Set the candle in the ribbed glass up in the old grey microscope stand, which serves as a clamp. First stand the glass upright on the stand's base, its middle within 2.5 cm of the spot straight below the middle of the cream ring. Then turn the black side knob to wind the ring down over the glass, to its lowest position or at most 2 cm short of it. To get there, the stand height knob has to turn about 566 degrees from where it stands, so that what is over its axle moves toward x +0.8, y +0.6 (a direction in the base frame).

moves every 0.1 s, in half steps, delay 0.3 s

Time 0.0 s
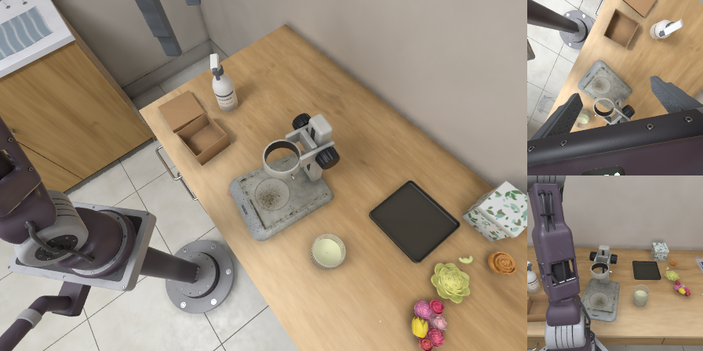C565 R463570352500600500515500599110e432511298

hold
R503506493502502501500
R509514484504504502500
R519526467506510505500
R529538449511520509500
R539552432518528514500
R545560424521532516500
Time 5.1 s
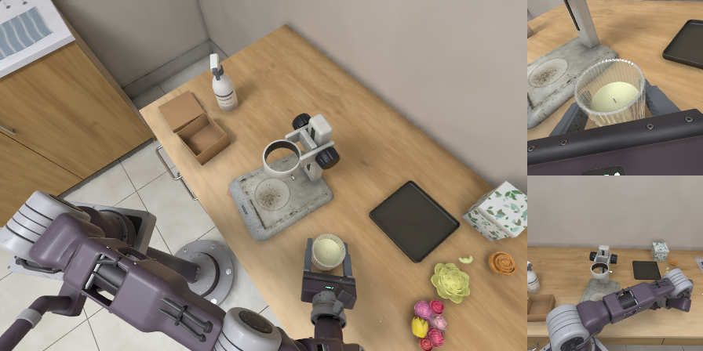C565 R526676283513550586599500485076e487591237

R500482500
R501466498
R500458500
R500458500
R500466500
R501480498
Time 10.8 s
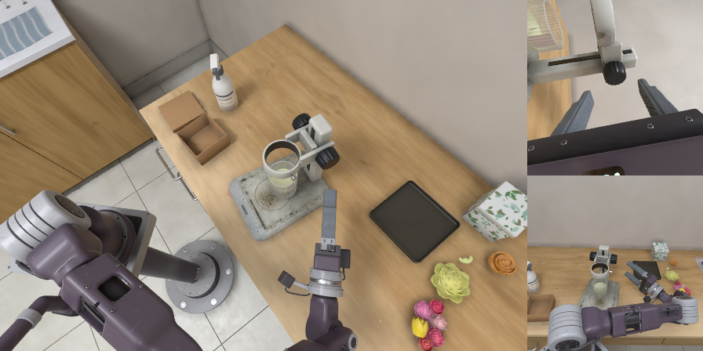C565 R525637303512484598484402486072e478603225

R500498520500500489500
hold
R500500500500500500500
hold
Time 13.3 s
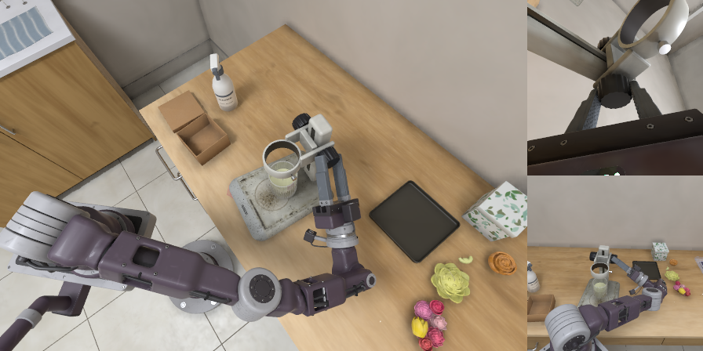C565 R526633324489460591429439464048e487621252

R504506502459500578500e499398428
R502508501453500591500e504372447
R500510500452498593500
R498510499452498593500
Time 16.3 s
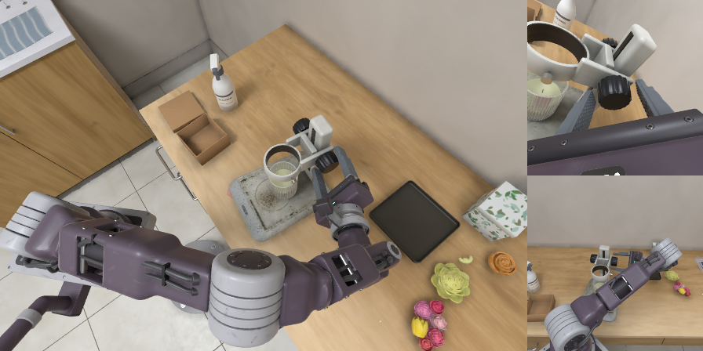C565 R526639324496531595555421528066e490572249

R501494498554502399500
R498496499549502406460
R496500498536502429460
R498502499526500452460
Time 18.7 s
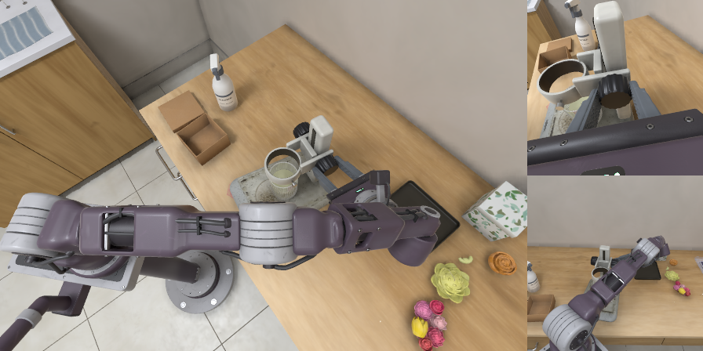C565 R525644323463549579590497544046e496582270

hold
hold
hold
hold
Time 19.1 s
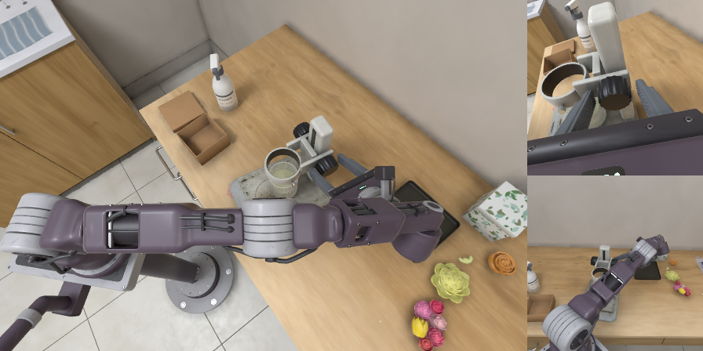C565 R525644323461550578590501544066e496583272

R502500501509500484500
R502500501519500462500
R503500499533500436500
R505498498543500414500
R505496498548500403500
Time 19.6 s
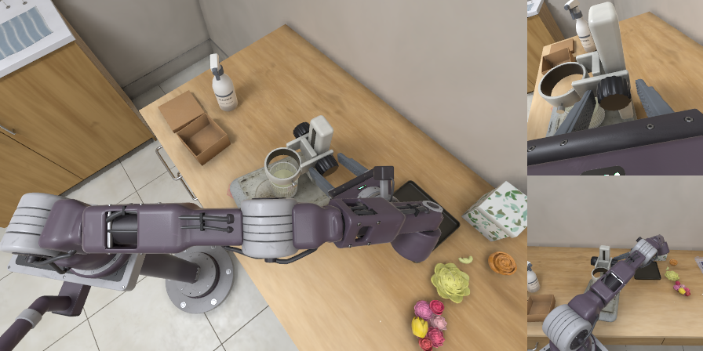C565 R525644323464550579590496544066e496581271

R503496499549500399500
R503494499549502399500
R503492499549502399500
R503492499552500398500
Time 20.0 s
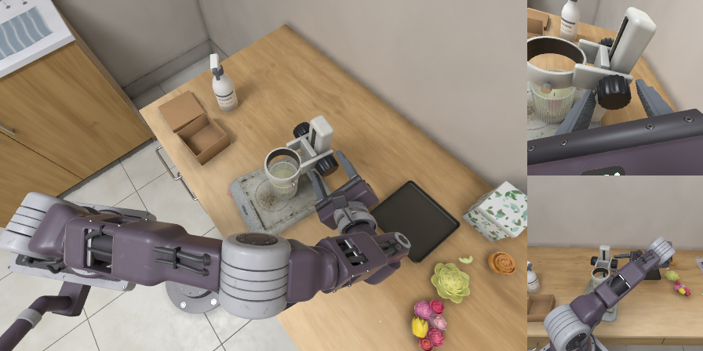C565 R526643324493535593563429531066e491576249

R501494498552500398500
R501496498550502402500
R499496497547502409460
R498500499535500430460
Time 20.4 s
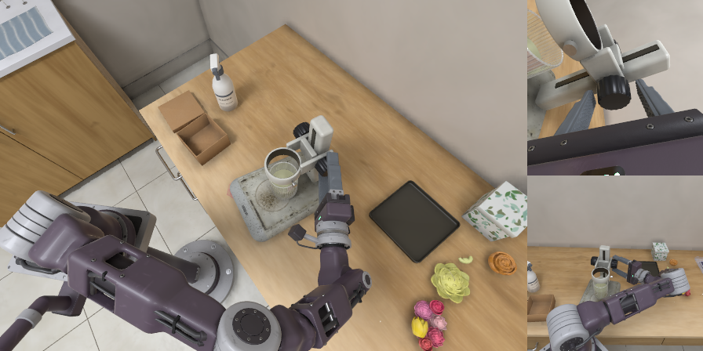C565 R527642324506498600496400498066e486602237

R498502499522500455460
R497500501512500477500
R499500502504502495500
R501500503494500515460
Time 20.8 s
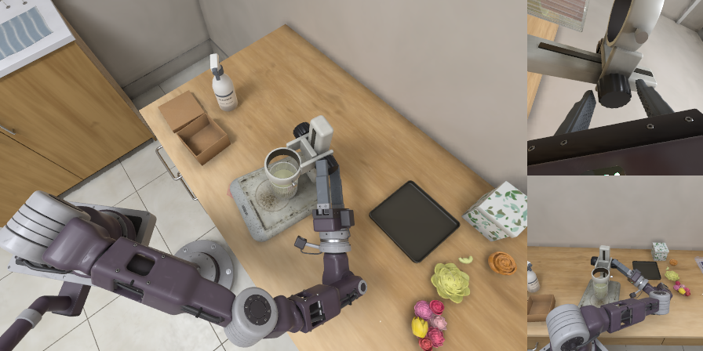C565 R526641323496468595443423472066e485622249

R502502501482500536490
R503504503468500562490e503414434
R502508501457500586490
R500510500450500598500
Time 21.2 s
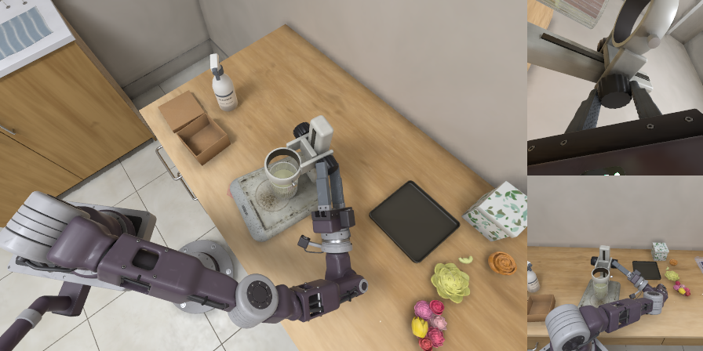C565 R526642323497468595443422472048e485620245

R498510499448498602500
R498510499449496600500
R497510497451498601500
R497510497452500599500
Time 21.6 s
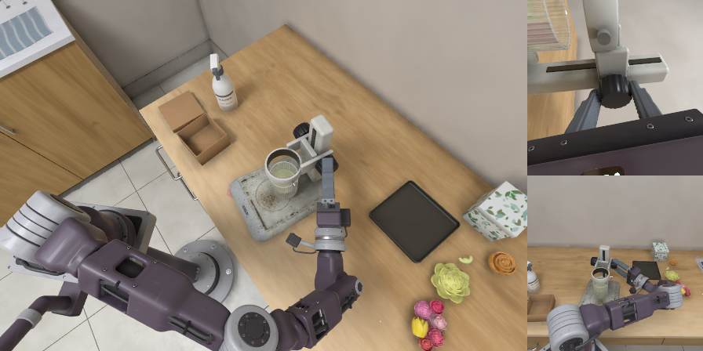C565 R527643324508496600493400496048e486600237

R497508497452500599500
R497508497451500594500
R498506499454500589500
R497504501464500567500
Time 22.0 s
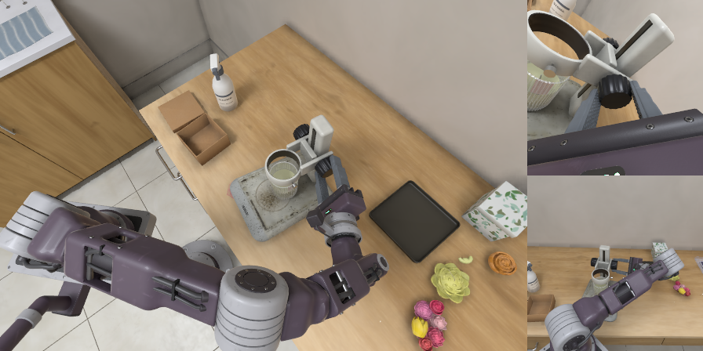C565 R526646323494533594561427530048e491577251

R499500502477500542518
R501500503489500519500
R500498504
R500498504500498500500
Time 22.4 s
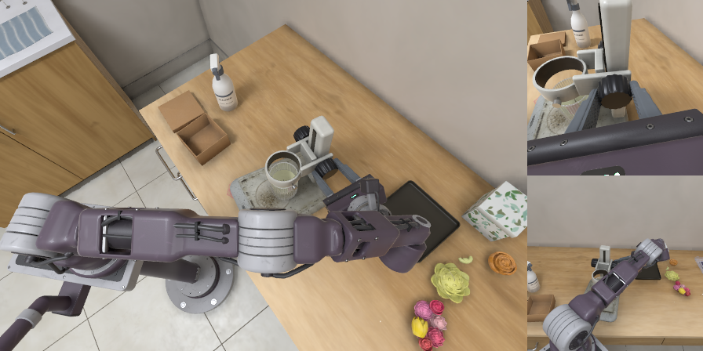C565 R526647322467549581589488543048e495581268

hold
hold
hold
hold
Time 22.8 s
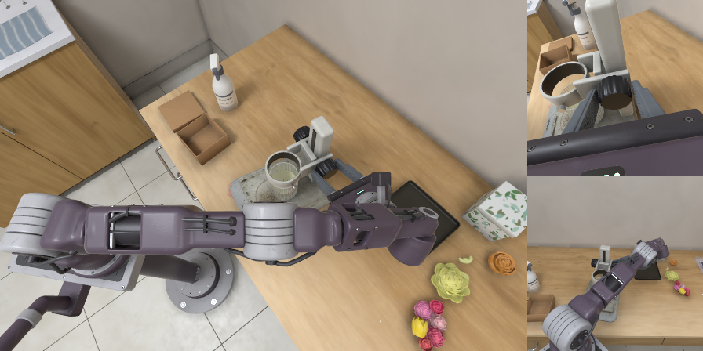C565 R525647323462550578590499544064e496585271

hold
R502500501507500484500
R502500501518502464500
R503500499531502439500
R505498498541500418500
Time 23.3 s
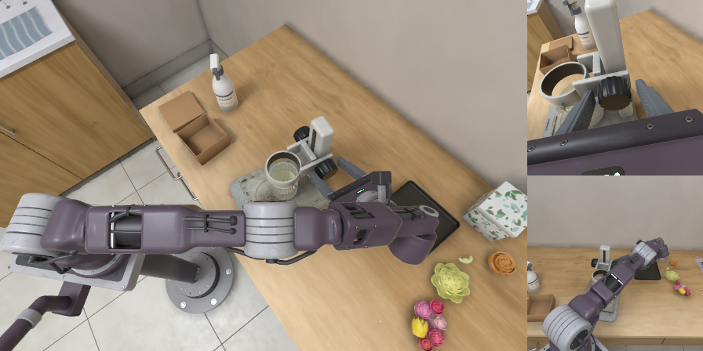C565 R526647323463550578590497544066e496586272

R505496498545500404500
R503496499546502402500
R503496499548502403500
R503494499548500403500
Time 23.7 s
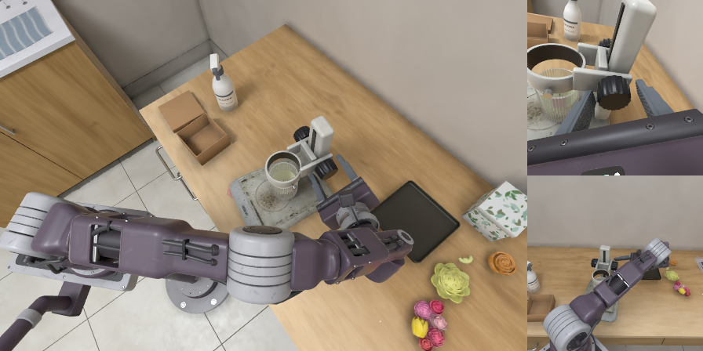C565 R526647323486541590575446537066e494576260

R503494499548500401500
R501494498548500403500
R501496498548500407500
R501496498545502413460
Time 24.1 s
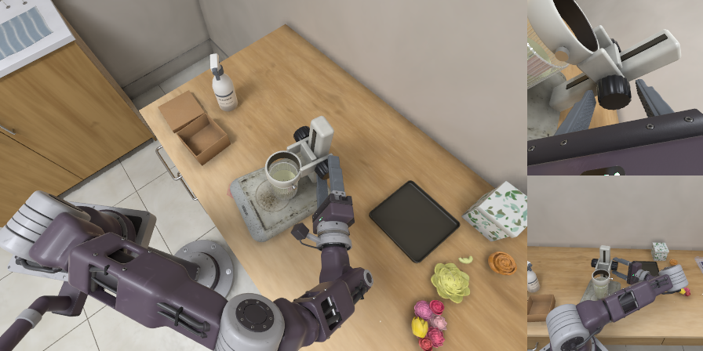C565 R527646323506510599518402509066e489588240

R498500499535502432460
R498500499521502457460
R497500501509500480500
R499500502502500496460
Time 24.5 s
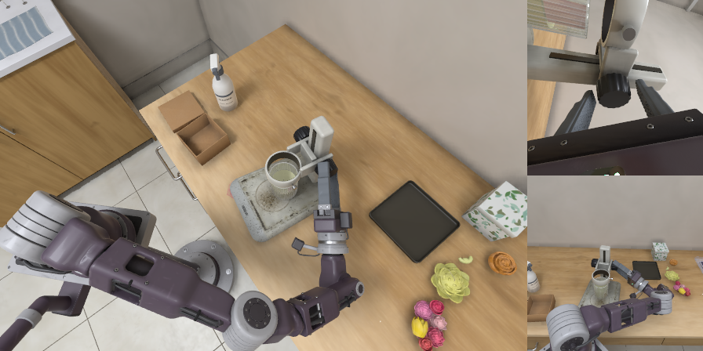C565 R527645323500472596450417476066e485621246

R499502502494500515490
R501504503485500535490
R501506503471498559490
R501508503459498582500
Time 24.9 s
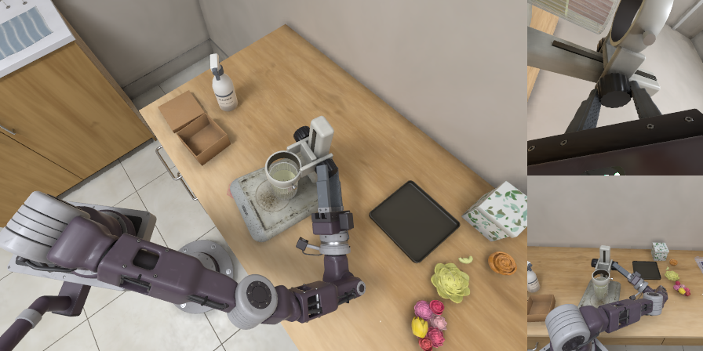C565 R527645323498469595444422473048e485624249

R499510502453498595500
R498510499452498597500
R496510498453498595500
R496508498453498595500
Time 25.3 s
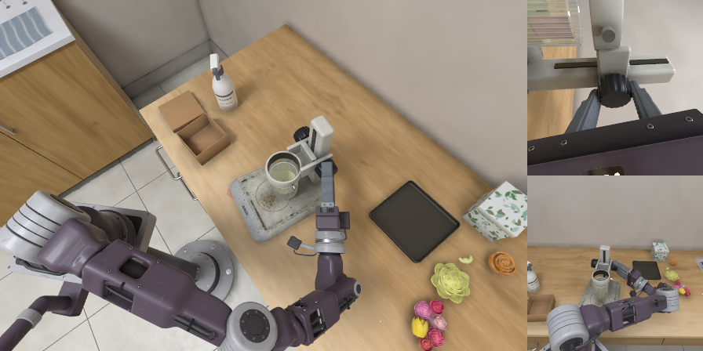C565 R527647323508493599488401494048e485609238

R496508498452498597500
R496506498452498597500
R496504498455500592500
R497502501457498586500
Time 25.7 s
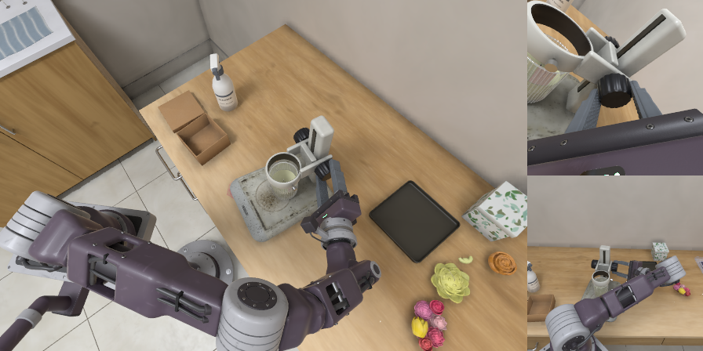C565 R527649323498531595555421526048e490583245

R499500502468498562500
R500498504481500538519
R500496504492500518500
hold
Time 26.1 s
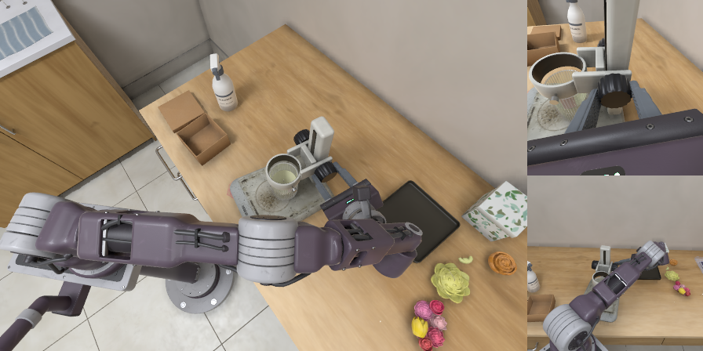C565 R526651322470549582589482543048e495581265

R500494504502500501500
R500500500
hold
hold
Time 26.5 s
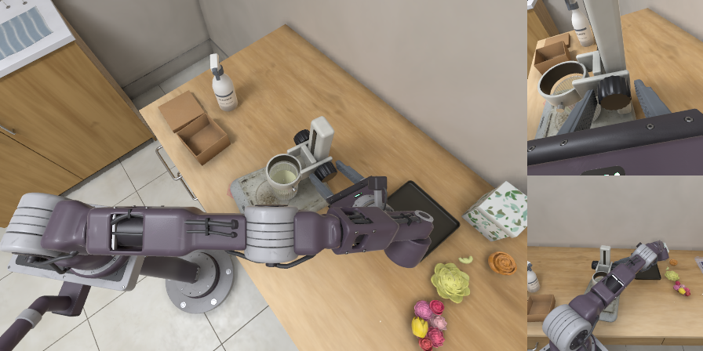C565 R526651322464550579590496543067e496587271

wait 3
R505494489
R511484476501500498540
R519472456502500495540
R525462439505500489540
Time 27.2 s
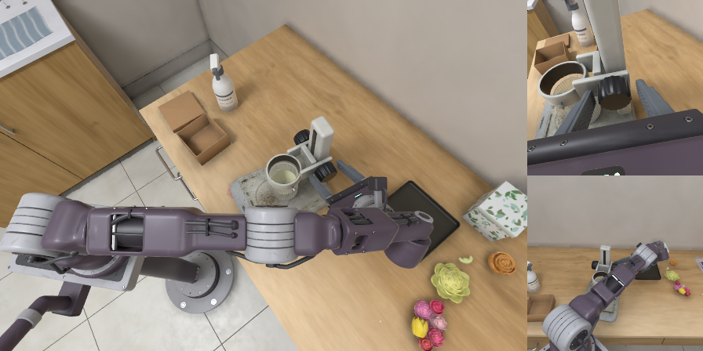C565 R526651322464550579590496543067e496587271

R525460430508500482540
R521462433512500479540
R514470445511500481521
R507480464506498485500
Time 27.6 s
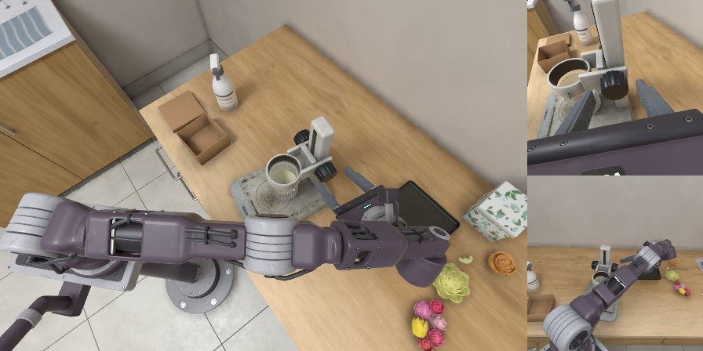C565 R530644312467550580590490543079e495587264

R503490484503498493500
R501498494
hold
hold
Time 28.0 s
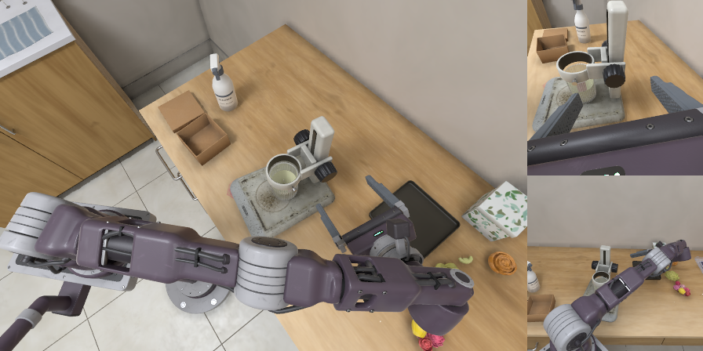C565 R533639302473549583588476542110e494584258

hold
hold
hold
hold
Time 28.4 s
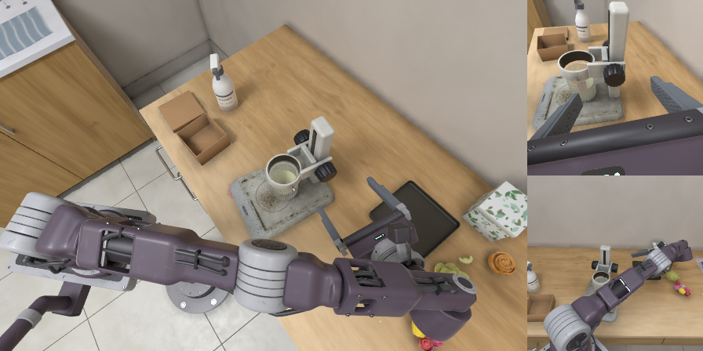C565 R533639301473548583587475542110e494585258

hold
hold
hold
hold
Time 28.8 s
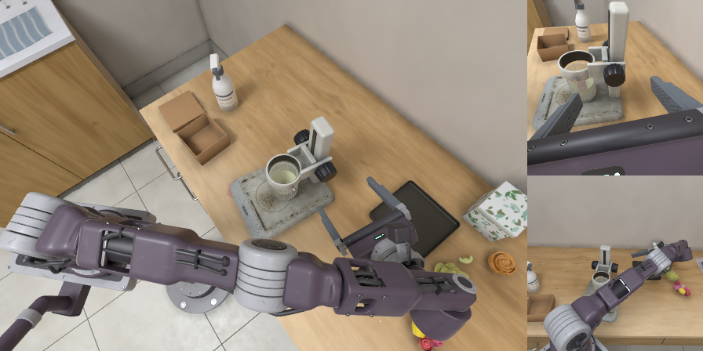C565 R533639301473548583587476542110e494585258

hold
hold
hold
hold
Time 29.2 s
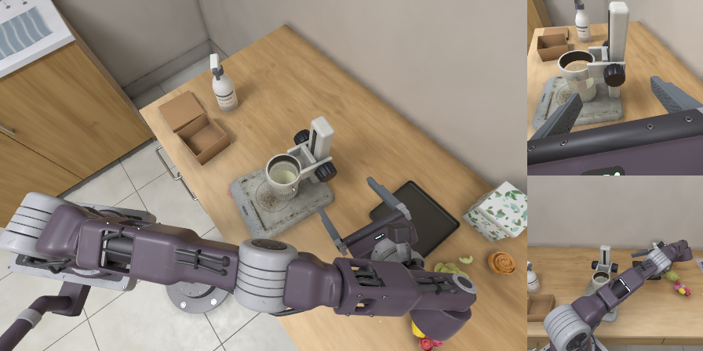C565 R533639301473548583587476542110e494585258

done
